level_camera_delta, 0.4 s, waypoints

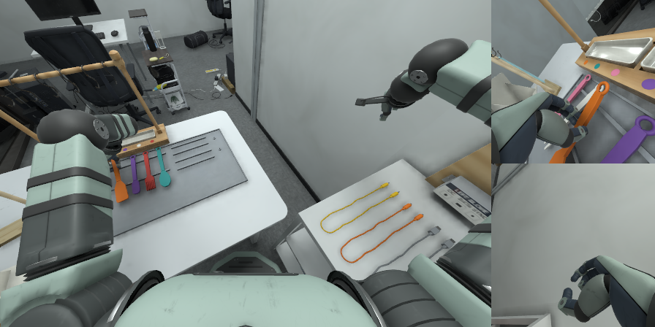R 447 346 434, 32 95 2, 46 -17 87, 7, tips 15 25 90, 15 53 92, 6 36 62, -8 34 56. L -535 558 368, -2 100 -1, 91 3 40, 11, tips 14 -26 104, 20 -51 106, 6 -50 105, -8 -35 48. Base. Head 0 55. Camera 618, 0 82 57, 100 0 0

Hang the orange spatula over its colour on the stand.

R500500500500500500501t500500500i500501500m500501499r500500500 L466431492524499510489t502477491i498513495m499509496r500499499 B500500500
